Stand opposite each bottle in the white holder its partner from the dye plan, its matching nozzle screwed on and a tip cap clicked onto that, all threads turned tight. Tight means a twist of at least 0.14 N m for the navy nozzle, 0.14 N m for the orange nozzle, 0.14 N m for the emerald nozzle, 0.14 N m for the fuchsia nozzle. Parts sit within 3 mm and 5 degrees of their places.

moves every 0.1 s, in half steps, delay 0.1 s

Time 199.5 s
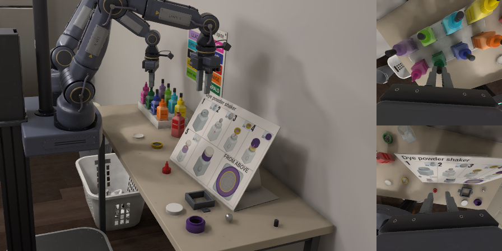C521 R518608624500600500562500421030e441534616 L463647769500600500488500401012e397546770

L498526500
hold
hold
L498516500
L498506500
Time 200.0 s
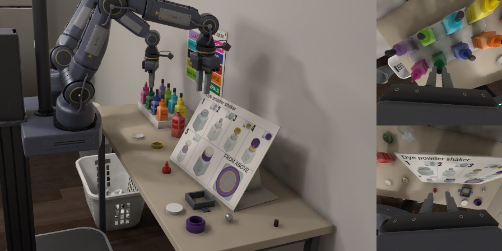C521 R518608624500600500562500421030e442534616 L463647769500600500488500401012e397546770

L498496500
L498490498
hold
L496492497
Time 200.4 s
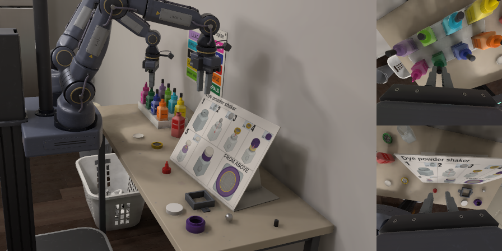C521 R518608624500600500561500421030e441534616 L463646769500600500488500401012e397546770

hold
hold
hold
L498504500
L498508500500500500518
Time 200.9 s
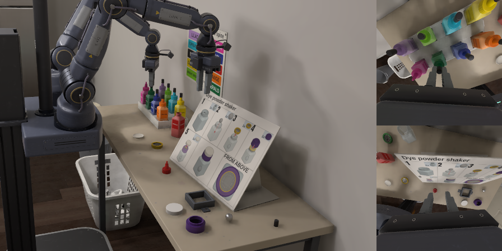C521 R518608624500600500562500421030e441534616 L463646769500600500488500401012e397546770

L498508500
L498502500
hold
hold
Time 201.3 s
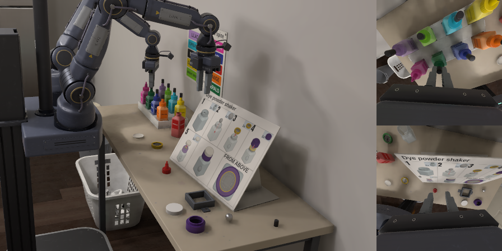C521 R518608624500600500562500421030e441534616 L463647769500600500488500401026e397546770

hold
hold
hold
L498472500
L495444505
